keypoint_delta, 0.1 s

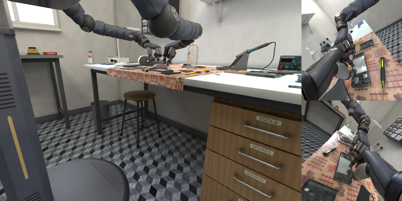R 91 44 900, -24 94 24, -54 -34 77, 1, tips 15 35 124, 16 58 125, 6 44 74, -10 40 66, -21 39 60. L 32 43 962, 21 95 -23, -79 30 53, 1, tips 15 -35 125, 16 -58 126, 6 -44 74, -10 -40 66, -22 -39 59. Base. Camera 856, 0 29 96, 100 0 0

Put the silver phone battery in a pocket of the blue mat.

R498511502502501496497498503t500500500i500500500m500500500r500500500l500500500 L501512498504499499497502503t500500500i500500500m500500500r500500500l500500500 B500500500
